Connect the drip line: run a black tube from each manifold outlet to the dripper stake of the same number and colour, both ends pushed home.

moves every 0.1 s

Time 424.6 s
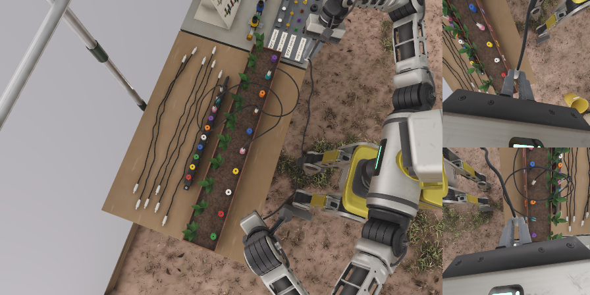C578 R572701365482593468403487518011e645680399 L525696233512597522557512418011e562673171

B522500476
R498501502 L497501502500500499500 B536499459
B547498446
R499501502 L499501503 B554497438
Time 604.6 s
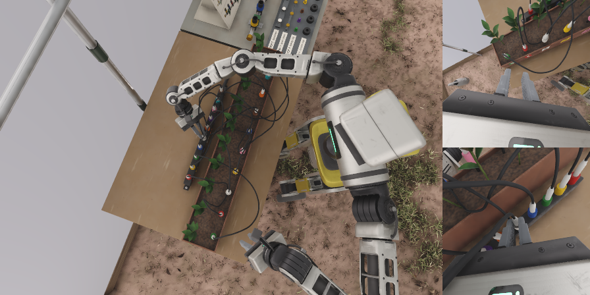C578 R479771315546569444424498435011e518710365 L517716217455588514577530556024e596684167

hold
hold
R500519500
R500509500502501500500
R500500500500501498500
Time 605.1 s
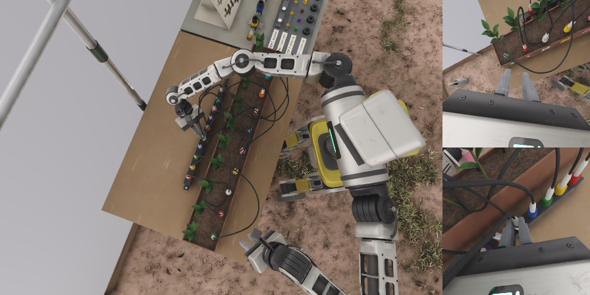C578 R479771315546568444424499435011e518710366 L517716217455588514577530556024e596684167

R500497499499500499500
hold
L501499500
hold
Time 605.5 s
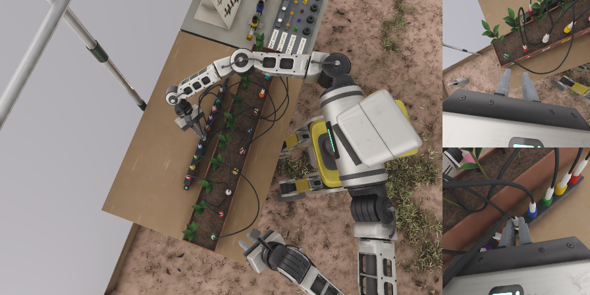C578 R479771315547568444424499435011e518710366 L516716217456589514577530556024e596684167

R500500500500500500500
hold
hold
hold
R500500500500500500513
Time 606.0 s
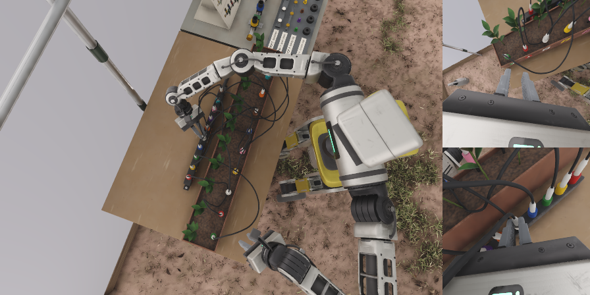C578 R479771315547568444424499435011e518710366 L516716217456588514577530556024e596684167

hold
hold
hold
hold
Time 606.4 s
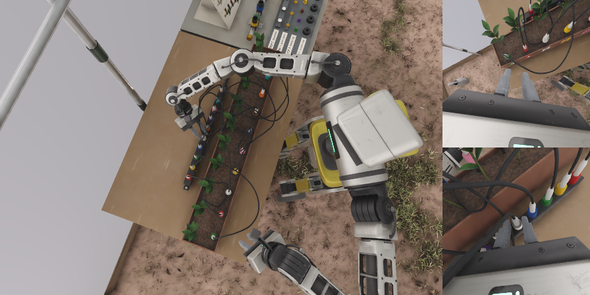C578 R479771315547568444424499435024e518710366 L516716217456588514577530556024e596684167

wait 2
R499496502499500500500
R497491504
R492486508501500501500
R486484511504500503500
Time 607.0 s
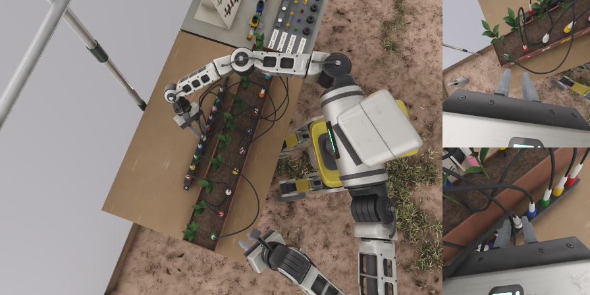C578 R477768317546568444424499435024e518708366 L516716217456588514577530556024e596684167

R482485512508500506500
R479487512511500509500
R480481510511500510500
R484473508510500509500
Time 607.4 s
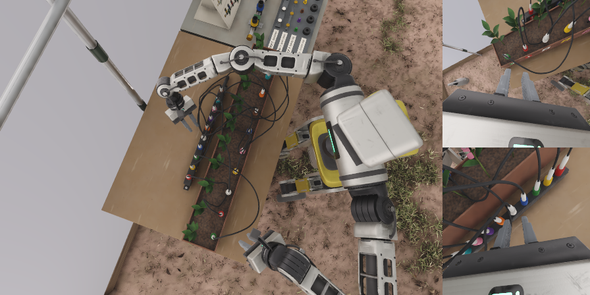C578 R469760322538581454424499435024e517701364 L516716217456588514577530556024e596684167

R491462505507500506500
R497453502505500504500
R499448500504500503500
R500447500503501503500
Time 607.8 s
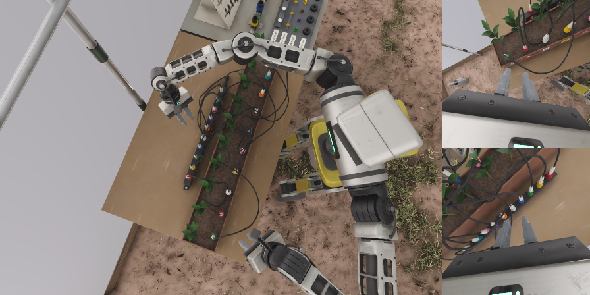C578 R466741323531587462424499435024e517688367 L516716217456588514577530556024e596684167

R503448501504502504500
R506449504505504505500e511466513
R512455511505507506500e517466525
R520463519506510507500
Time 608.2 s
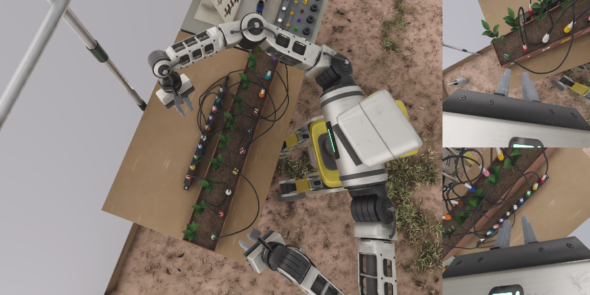C578 R469719325522592467420497440024e523674374 L516716217456588514577530556024e596684167

R526471526507511507500
R529478529507511506500
R525486524506509504500
R518491516504506502500
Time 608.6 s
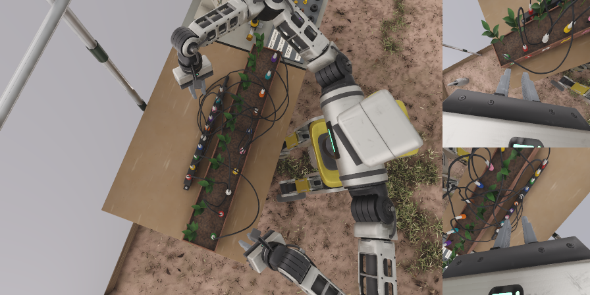C578 R481708337508596474411494454024e535666392 L516716217456588514577530556024e596684167

R509496508
hold
hold
hold
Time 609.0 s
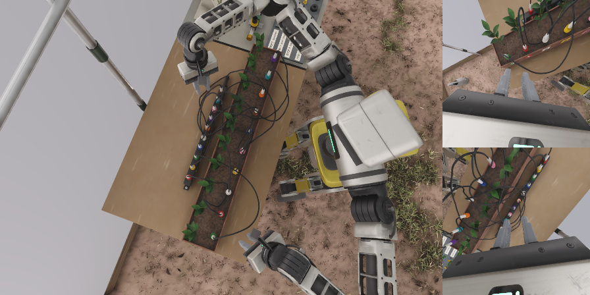C578 R483707339507597475410495456024e537666394 L516716217456588514577530556024e596684167

R500500500
hold
hold
hold
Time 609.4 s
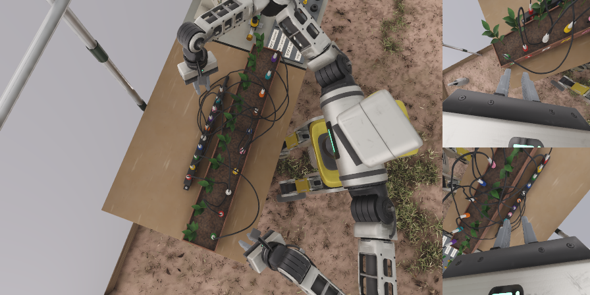C578 R483707339507597475410495456024e537666394 L516716217456588514577530556024e596684167

hold
hold
hold
hold
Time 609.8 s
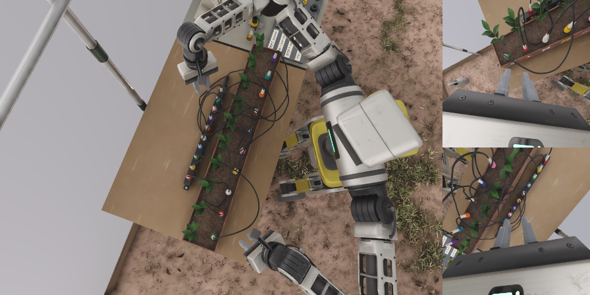C578 R483707339507597475411495456024e537666394 L516716217456588514577530556024e596684167

done
